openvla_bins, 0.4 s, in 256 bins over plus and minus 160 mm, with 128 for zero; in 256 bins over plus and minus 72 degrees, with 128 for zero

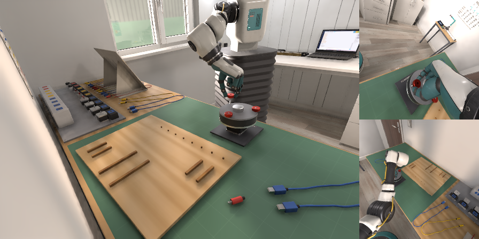R 189 -94 674, 9 87 48, 95 6 -29, 11, tips 15 28 124, 15 64 126, 7 45 63, -10 43 56, -22 41 51. Base. Camera 387, -9 -87 -48

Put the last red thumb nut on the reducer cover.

128 130 129 128 128 128 0 128 128 128 128 128 128 128 128 128 128 128 128 128 128 128 128 128 128
